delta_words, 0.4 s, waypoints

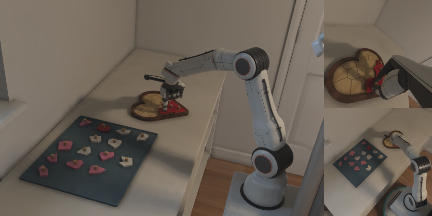R 88 942 1635, -3 100 2, 15 -1 99, 0, tips 21 51 177, 22 82 179, 9 63 92, -15 60 81, -31 59 74. Base. Camera 1775, 4 50 86, 100 -7 0

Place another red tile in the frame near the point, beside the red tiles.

R left 3 down 3 tipaway 1t502507499i501493498m500500500r500500500l501500500 B500500500
